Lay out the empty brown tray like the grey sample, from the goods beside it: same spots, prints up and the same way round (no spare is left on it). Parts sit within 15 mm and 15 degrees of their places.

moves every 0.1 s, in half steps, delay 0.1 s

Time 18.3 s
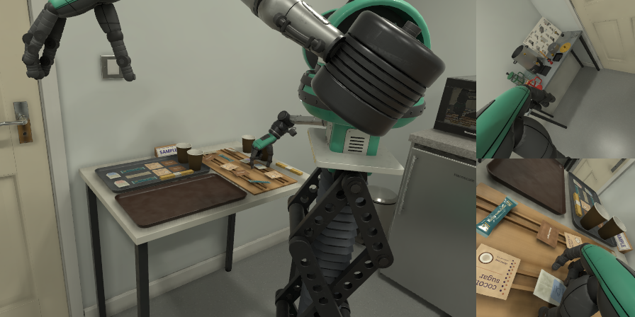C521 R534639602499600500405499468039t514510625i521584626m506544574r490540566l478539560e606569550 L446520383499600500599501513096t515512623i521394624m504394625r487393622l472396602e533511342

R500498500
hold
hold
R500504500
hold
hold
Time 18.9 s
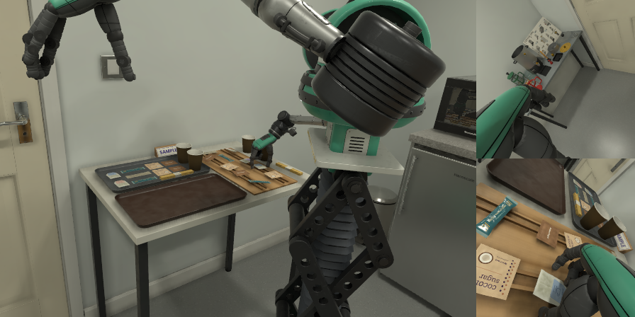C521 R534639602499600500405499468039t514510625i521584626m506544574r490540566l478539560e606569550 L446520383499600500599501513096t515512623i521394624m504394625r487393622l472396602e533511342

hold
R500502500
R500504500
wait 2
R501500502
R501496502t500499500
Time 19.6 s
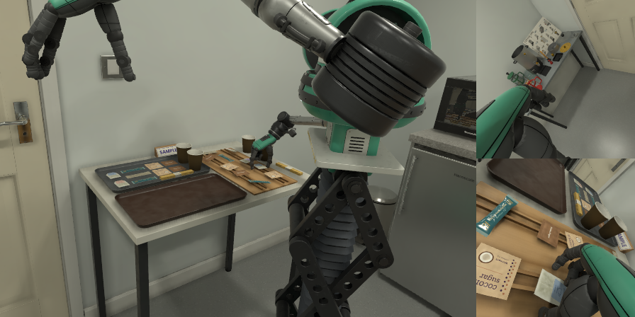C521 R534640602499600500405499468039t514510624i521584626m506544574r490540566l478539560e605569550 L446520382499600500599501513096t515512623i521394624m504394625r487393622l472396602e533511342

hold
R500496500
hold
Rt500501500
hold
Rt501511500i500494500
Rt502511500
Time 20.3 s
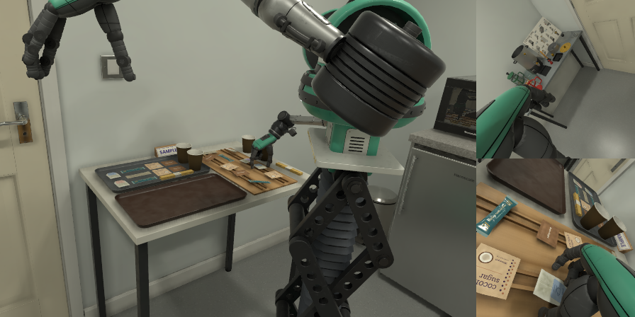C521 R534639602499600500405499468040t514509624i521584626m506544574r490540566l478539560e606569550 L446520382499600500599501513096t515512623i521394624m504394625r487393622l472396602e533511342

Rt502511500i500495500
Rt501507500i500495500
Ri500495500
Ri500495500
Ri500495500
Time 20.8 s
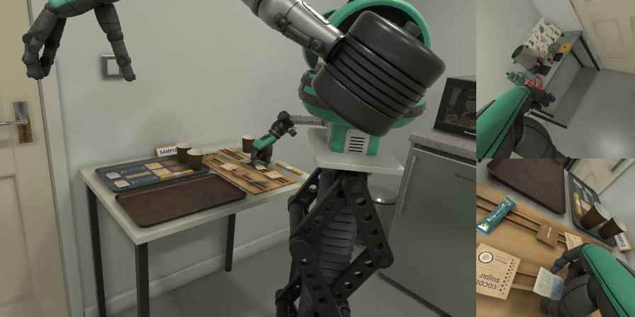C521 R534639602499600500405499468022t516523625i521575626m506544574r490540566l478539560e606569550 L446520383499600500599501513096t515512623i521394624m504394625r487393622l472396602e533511342

Ri499495500
hold
Ri500498500
hold
hold
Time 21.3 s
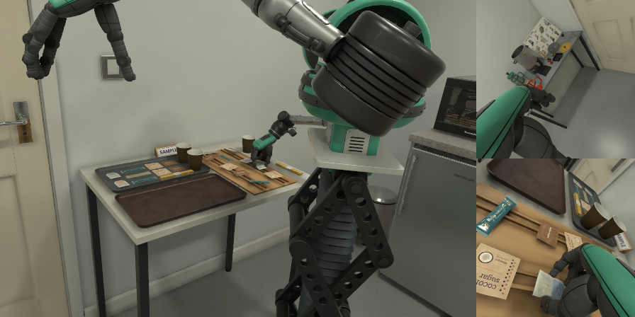C521 R534639602499600500405499468019t516523625i521570626m506544574r490540566l478539560e606569550 L446520383499600500599501513096t515512623i521394624m504394625r487393622l472396602e533511342

hold
R500498500
R500496500
R500494500
R500492500
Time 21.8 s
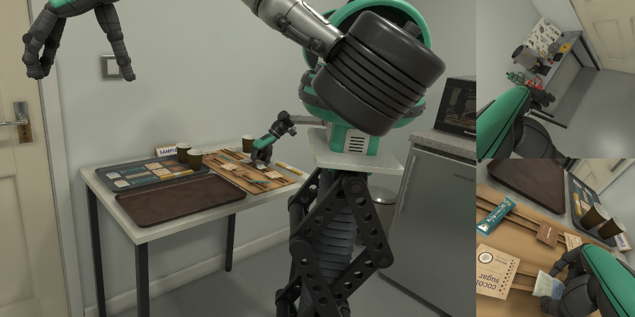C521 R534639602499600500405499468019t516523625i521570626m506544574r490540566l478539560e606569550 L446520383499600500599501513096t515512623i521394624m504394625r487393622l472396602e533511342

R500486500
R500480500
R500476500
R500472500
R500468500
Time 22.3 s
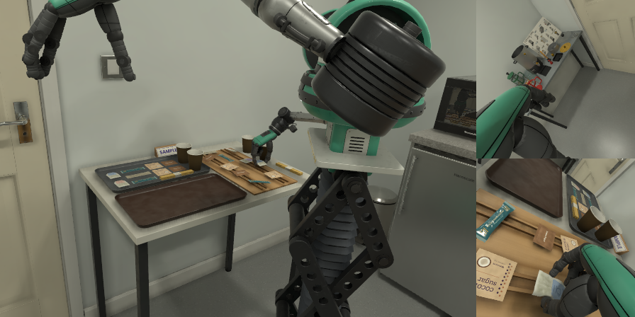C521 R534634602499600500405499468019t516523625i521570626m506544574r490540566l478539560e607568550 L446520383499600500599501513096t515512623i521394624m504394625r487393622l472396602e533511342

R500466500
R502478499
hold
R500500500
hold
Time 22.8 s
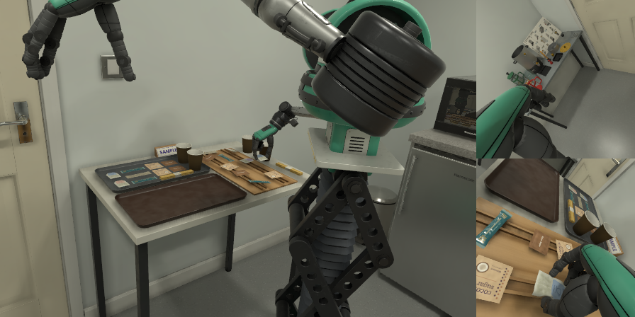C521 R535629602499600500405499468019t516523625i521570626m506544574r490540566l478539560e609566550 L446520383499600500599501513096t515512623i521394624m504394625r487393622l472396602e533511342

hold
hold
R485494489
R467488472
R440488449500498500500
R418492432
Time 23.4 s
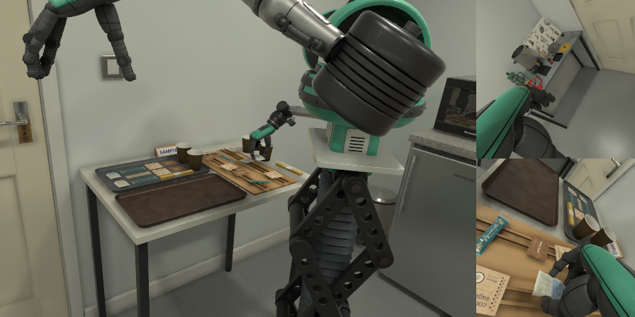C521 R530628598499600500405499468019t516523625i521570626m506544574r490540566l478539560e609567550 L446520383499600500599501513096t515512623i521394624m504394625r487393622l472396602e533511342

R400496418500496500500
R392496410500496500500
R390498409500496500500
R390498409498496501500
R390498409499496503500e433532488
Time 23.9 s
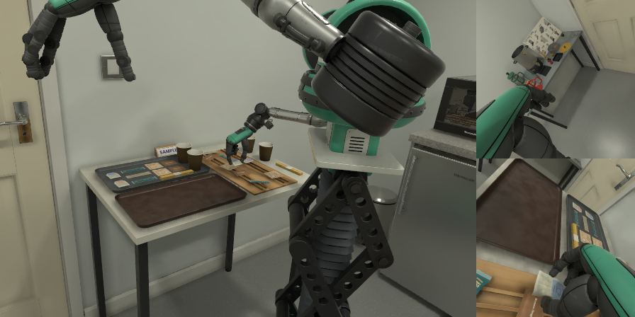C521 R505628577499600500406499465019t516523625i521570626m506544574r490540566l478539560e601572549 L446520383499600500599501513096t515512623i521394624m504394625r487393622l472396602e533511342

R391496406501494502500e425532485
R391496406501494502500e420528483
R390496409500494500500e413522483
R390498409
R390498409500496500500
